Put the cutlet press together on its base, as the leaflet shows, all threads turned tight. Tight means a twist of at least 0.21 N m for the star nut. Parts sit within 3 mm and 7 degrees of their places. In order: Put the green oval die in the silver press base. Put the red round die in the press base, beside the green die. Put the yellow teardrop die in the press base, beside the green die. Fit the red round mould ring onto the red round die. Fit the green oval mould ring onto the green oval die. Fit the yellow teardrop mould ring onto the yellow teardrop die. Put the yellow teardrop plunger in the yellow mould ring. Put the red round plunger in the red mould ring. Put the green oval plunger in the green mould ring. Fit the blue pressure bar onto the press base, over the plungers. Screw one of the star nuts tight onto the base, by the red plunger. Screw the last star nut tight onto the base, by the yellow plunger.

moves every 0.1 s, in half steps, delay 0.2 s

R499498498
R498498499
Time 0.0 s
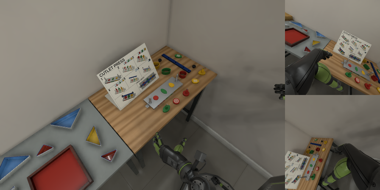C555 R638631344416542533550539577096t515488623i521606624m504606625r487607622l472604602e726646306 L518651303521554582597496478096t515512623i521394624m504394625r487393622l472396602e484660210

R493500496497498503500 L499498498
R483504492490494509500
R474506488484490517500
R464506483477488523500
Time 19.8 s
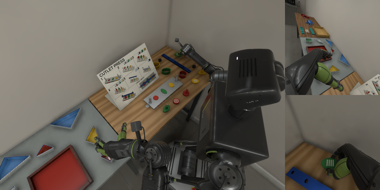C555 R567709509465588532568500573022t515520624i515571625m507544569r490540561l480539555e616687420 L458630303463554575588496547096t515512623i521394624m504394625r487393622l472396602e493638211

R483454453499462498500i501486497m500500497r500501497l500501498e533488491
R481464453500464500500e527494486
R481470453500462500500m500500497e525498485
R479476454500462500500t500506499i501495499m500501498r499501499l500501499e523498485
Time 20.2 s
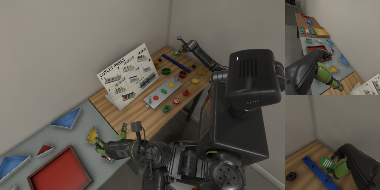C555 R563697499459589521546500589010t516528623i516562624m507544565r491541558l479540553e623685419 L458630303463554576588496547096t515512623i521394624m504394625r487393622l472396602e493638211

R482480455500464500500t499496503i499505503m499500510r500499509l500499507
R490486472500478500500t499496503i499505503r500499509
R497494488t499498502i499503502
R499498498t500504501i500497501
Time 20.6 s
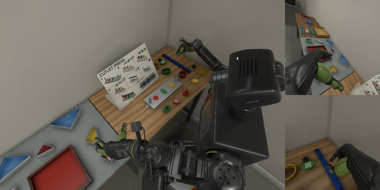C555 R559693490454589510521500598004t516532623i516559624m506543568r490540561l479539555e627684416 L458630303463554576588496547096t515512623i521394624m504394625r487393622l472396602e493638211

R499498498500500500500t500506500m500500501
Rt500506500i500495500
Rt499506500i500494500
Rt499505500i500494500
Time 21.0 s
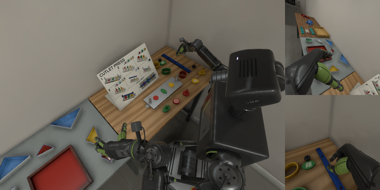C555 R559693489454589509519500598002t516534625i516559626m506544574r490540566l479539559e628684415 L458630303463554576588496547096t515512623i521394624m504394625r487393622l472396602e493638211

R494494500t500490500i499509500
R478486502501496504500t500476500i499523500
R457486503502494508500t500473500i499528499
R435496503501490512500
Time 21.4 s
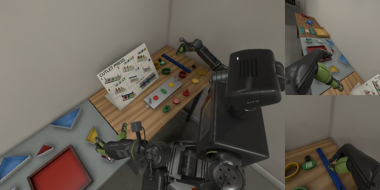C555 R558692489454589509519500598000t515538625i516555626m506544574r490540566l479539559e627684416 L458630303463554576588496547096t515512623i521394624m504394625r487393622l472396602e493638211

R424512504501490512500
R426534504501490512500
R439552504503492512500e479516498
R455566502503494510500
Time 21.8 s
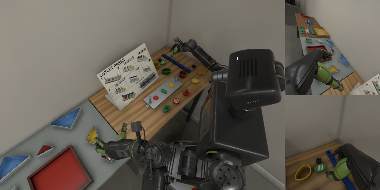C555 R543693491447584506512500599037t515511625i515582625m506544574r490540566l479539559e622684420 L458630303463554575588496547096t515512623i521394624m504394625r487393622l472396602e493638211

R471568500502496506500
R485554500501498504500
R498534499
R501516498
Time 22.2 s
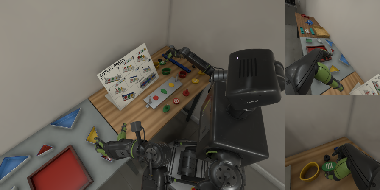C555 R534706491442581505508500600038t515510625i515583625m506544574r490540566l479539559e617688418 L458630303463554576588496547096t515512623i521394624m504394625r487393622l472396602e493638211

hold
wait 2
R500498500
R500502500
R498506501
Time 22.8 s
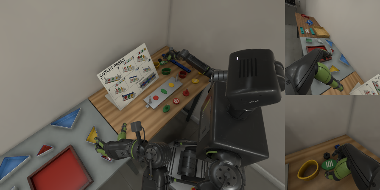C555 R533711491441581505508500600038t515510625i515583625m506544574r490540566l479539559e617690416 L458630303463554576588496547096t515512623i521394624m504394625r487393622l472396602e493638211

R499508502
R499508502
R498508501
R498508501500498500500
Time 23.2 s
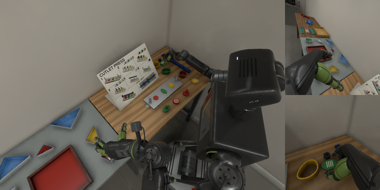C555 R533712492441581505508500600038t515510625i515583625m506544574r490540566l479539559e616691416 L458630303463554576588496547096t515512623i521394624m504394625r487393622l472396602e493638211

R496506501
R496506499500500500500
R496506499
R496508499
